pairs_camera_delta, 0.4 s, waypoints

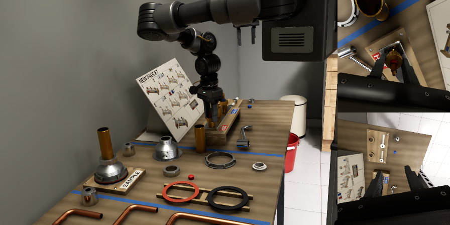R 363 -328 1543, 10 94 33, 99 -9 -5, 50. L 166 19 1288, 11 94 33, -45 -25 85, 37. Base. Camera 553, -10 -94 -33

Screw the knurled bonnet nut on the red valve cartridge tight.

R: position x=+0 y=+0 z=+0 rotation rx=+0.0 ry=-0.1 rz=+0.0 | L: position x=+0 y=+0 z=+0 rotation rx=+5.6 ry=+48.6 rz=+17.5 grip=-10 | base forward=+0 left=+0 turn_left=+0.0
